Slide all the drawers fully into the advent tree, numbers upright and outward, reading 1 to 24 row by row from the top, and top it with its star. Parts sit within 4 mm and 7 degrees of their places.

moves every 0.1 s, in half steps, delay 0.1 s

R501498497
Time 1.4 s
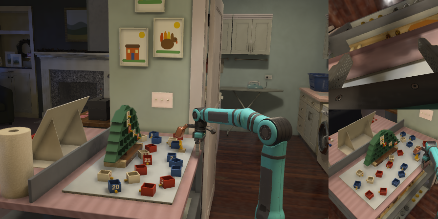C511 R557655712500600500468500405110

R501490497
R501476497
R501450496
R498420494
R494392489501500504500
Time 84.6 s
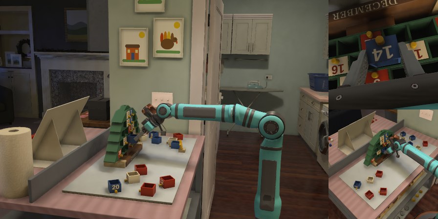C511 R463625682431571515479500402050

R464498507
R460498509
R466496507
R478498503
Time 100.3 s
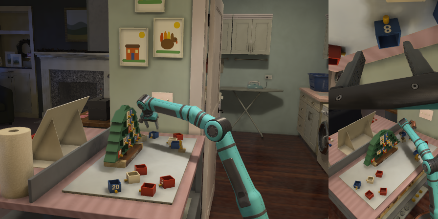C511 R482638787524584548410500544065

R496528503
hold
hold
hold
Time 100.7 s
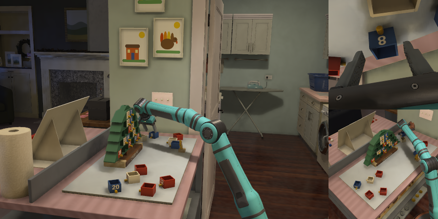C511 R481643788527585546413500549065

hold
R504504501
R505512505
R508524511
R511532514500500502494
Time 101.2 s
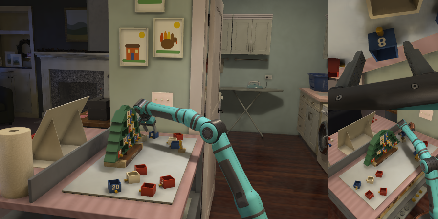C511 R481645789527585546413501549065

R511532512
R510526510
hold
R502504502
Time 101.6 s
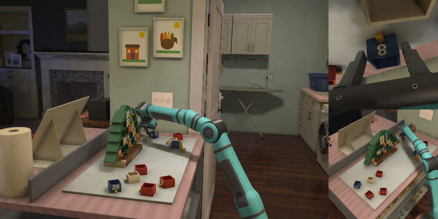C511 R483650791526585546413500549059

hold
R502498498500500500486
hold
hold
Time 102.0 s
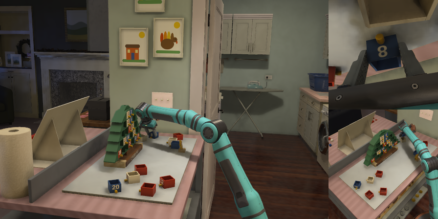C511 R483651792526585546413500549050

hold
R502496498500500500493
R502496498500500500504
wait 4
R501486494500494500500
R506474489500488500500
R517458472502478500500
R533448454502468500500
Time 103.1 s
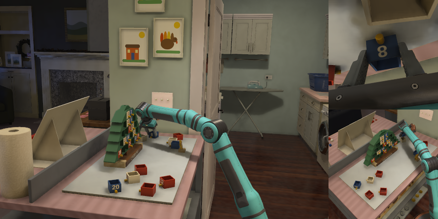C511 R483650791525585546412500547050

R550448424500460500500
R561450400500454500500
R558458380500450500500
R543462367500448500500
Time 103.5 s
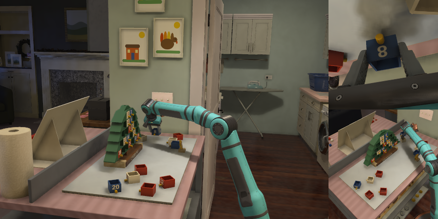C511 R491641779513585552403500524050

R515464361500444500500
R492462356498440502500
R473460354498436501500
R465460351497434501500
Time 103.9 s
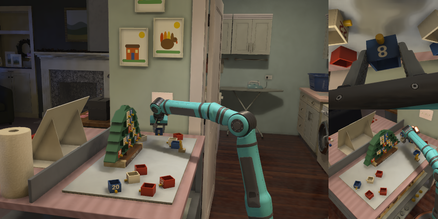C511 R494636759499584554400501496050

R459458350500434500500
R457458350500434500500
R457458349499434502500
R458460351499434502500
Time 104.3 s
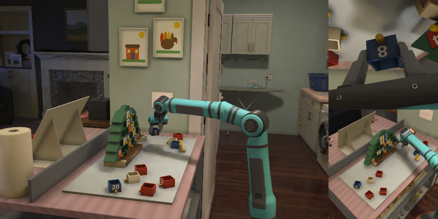C511 R487629732477585548411501455050

R458458350499434501500
R458458351498434501500
R458458351497434499500
R456460352497434499500
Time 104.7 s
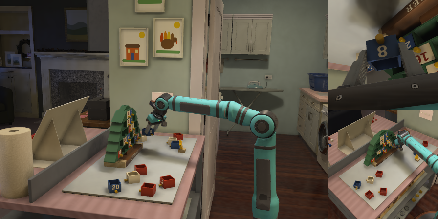C511 R480623710463585538430501429050

R456460356498436501500
R455462365498438501500
R456466388498448502500
R459472414498460500500
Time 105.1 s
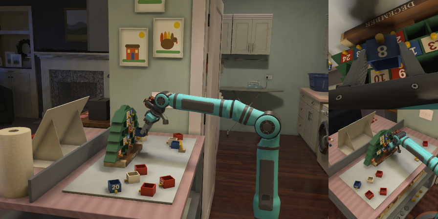C511 R472616683451585520464501407050

R467484447498474500500
R475490473498486500500
hold
hold
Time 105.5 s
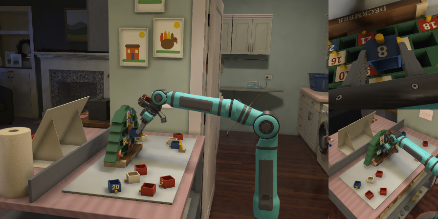C511 R467614674449585511479501402050

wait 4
R502498500
R504498500
hold
hold
hold
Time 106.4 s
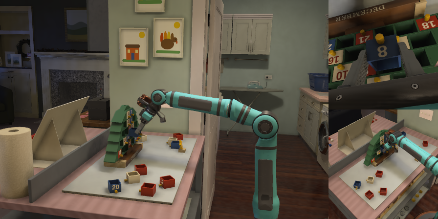C511 R466614675449585511479500402050

hold
R492498501
R482498502
R474498503
R475498503
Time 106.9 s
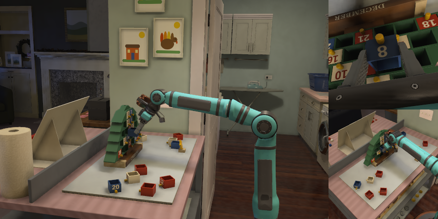C511 R464614675449585511479500402050

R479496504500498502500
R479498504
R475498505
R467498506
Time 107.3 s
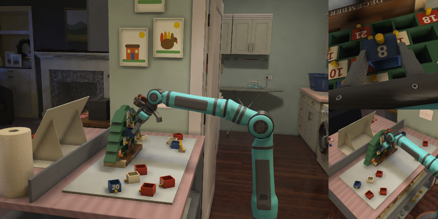C511 R461613675449585510480500402050

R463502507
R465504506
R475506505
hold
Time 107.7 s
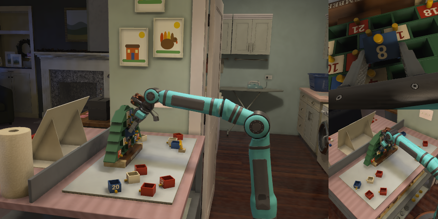C511 R456613676449585511480500402050

hold
hold
R508506499
R521506494
R541506491
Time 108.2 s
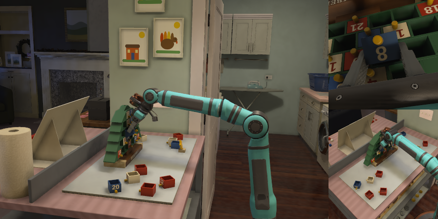C511 R456614677448585511480500402050

R558498487
R560494487
R550496490
R529500495
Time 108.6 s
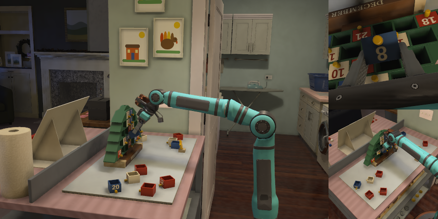C511 R465614675448585511480500402050

R514498498
hold
hold
R515498496
R529502495
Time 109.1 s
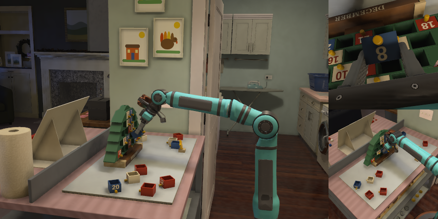C511 R466614674448585511480500402050

R543516495501500506500
R544534499503500512500
R531566510506502521500
R514592520507502527500
